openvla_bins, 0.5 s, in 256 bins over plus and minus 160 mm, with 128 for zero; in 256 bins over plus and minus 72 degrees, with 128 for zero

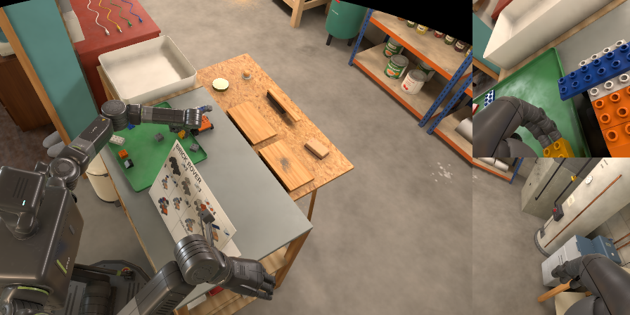R 16 294 842, -6 58 81, 100 1 7, 96, tips 15 -12 123, 21 106 124, 4 106 125, -13 107 122, -28 104 102. L -248 -113 1632, -6 58 81, 71 59 -38, 29, tips 15 -24 125, 24 -68 126, 6 -68 126, -10 -40 66, -22 -39 60. Base. Camera 1298, 6 -58 -81

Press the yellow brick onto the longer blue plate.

128 128 128 128 128 128 255 128 128 128 128 128 128 128 128 128 128 128 128 128 128 128 130 118 115 128 128 128 28 133 93 112 125 147 121 126 147 120 128 128 123 129 128 125 128 128 128
